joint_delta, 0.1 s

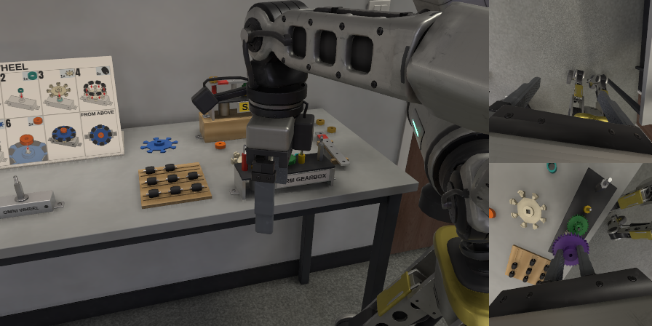R joints 107 52 -89 111 -75 99 -9, 396 -206 174, 0 0 -100, -94 34 0, 25. L joints -12 129 37 119 133 -88 46, 318 249 257, 0 0 -100, 0 -100 0, 110. Torso joints 369. Base. Camera 248 699 542, 21 -86 -46, -97 -23 0

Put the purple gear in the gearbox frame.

R500498499497500501499475 L498500500499499501499500 B467502455
